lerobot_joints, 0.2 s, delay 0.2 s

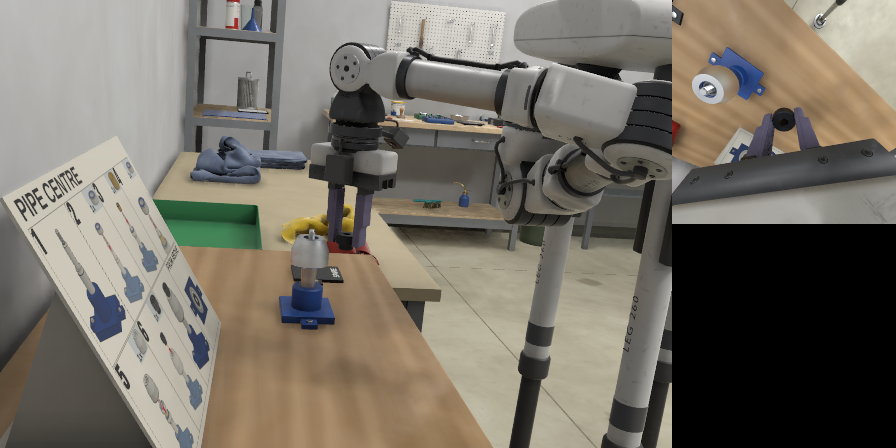R joints -90 109 70 128 -118 -93 -91, 561 118 155, 0 0 -100, -75 66 0, 29. Torso joints 610. Base. Camera 728 1038 386, -16 -96 -23, -99 14 8
{"j1.pos": -89.6, "j2.pos": 109.4, "j3.pos": 69.8, "j4.pos": 127.6, "j5.pos": -117.6, "j6.pos": -93.4, "j7.pos": -90.8, "grip.pos": 26, "t1.pos": 610.4, "forward.pos": 0.0, "left.pos": 0.0, "turn_left.pos": 0.0}

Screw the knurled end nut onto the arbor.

{"j1.pos": -74.0, "j2.pos": 110.9, "j3.pos": 69.4, "j4.pos": 124.6, "j5.pos": -119.3, "j6.pos": -94.1, "j7.pos": -138.7, "grip.pos": 0, "t1.pos": 609.1, "forward.pos": 0.1, "left.pos": 0.0, "turn_left.pos": 0.0}
